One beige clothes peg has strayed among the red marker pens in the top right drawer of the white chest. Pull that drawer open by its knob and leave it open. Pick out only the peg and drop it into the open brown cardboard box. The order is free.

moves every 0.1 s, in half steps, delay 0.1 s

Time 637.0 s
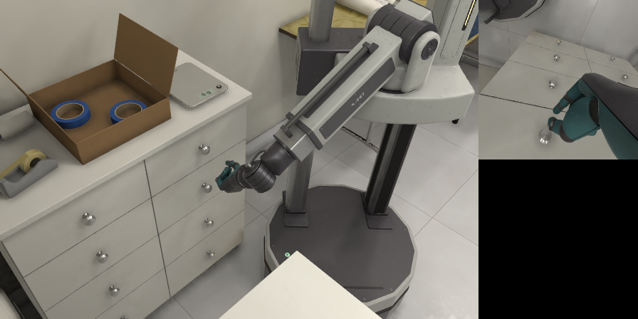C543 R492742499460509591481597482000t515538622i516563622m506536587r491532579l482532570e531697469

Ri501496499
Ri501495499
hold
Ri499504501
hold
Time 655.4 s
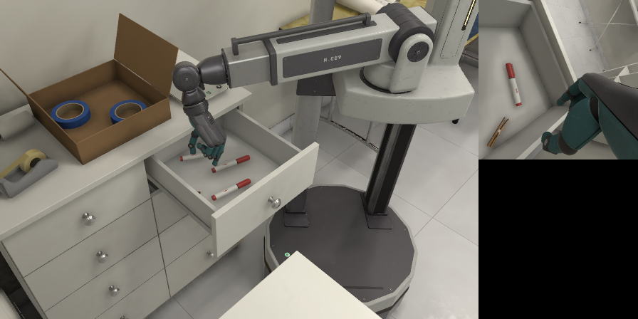C543 R478708475468594489587525458028t515514622i515579623m507537586r491532578l482532570e492652494

R491524508489526504500t500510500i500495500
R492526510489530504500i500495500
R492528510489532504500t500505500i500497500
R492528510489532504500t500499500
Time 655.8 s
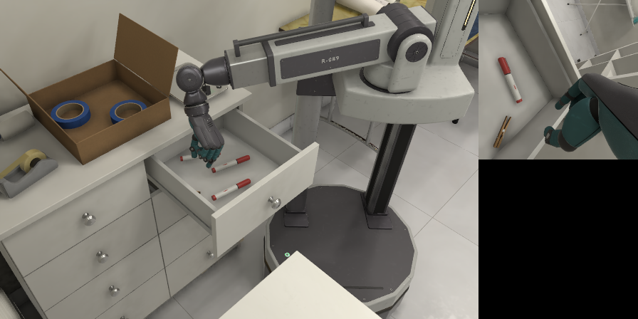C543 R475713477464593489576522439015t515524622i515571623m507537586r491532578l482532570e495657500

R492528510489532506500t501511497i501486498m500499498r500499497l501500499
R490526510487532507500t500502500i500499500m499500501r500499500l500500501
R492528510487532505500t501506499i501494499m499500500r500500499
R490528512489532504500t500497501i499506501m500500501r500500501
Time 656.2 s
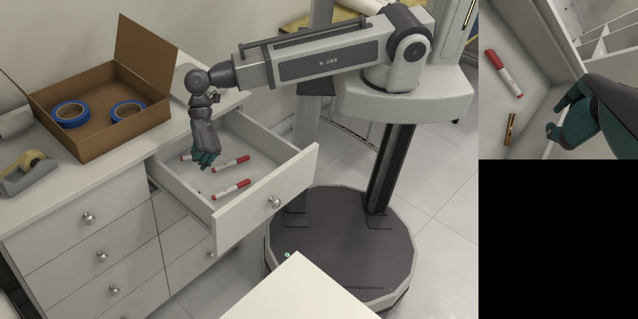C543 R473719479459591490559518421005t515529621i516563622m506536586r491531578l482532569e499664507

R492528510489532504500l500501501
R490528510489532506500
R492528510489532506500
R492528510489532504500i500501500
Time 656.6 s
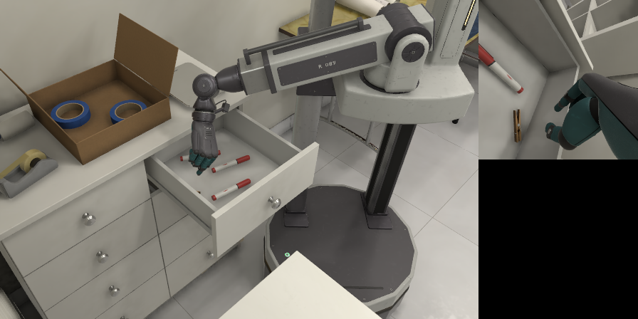C543 R470726482454589493538512408009t515527622i515567623m506536586r491531579l482532570e504671511

R492528510487532505500
R492528510489532506500
R491526508491530506500
R493520505493522504500
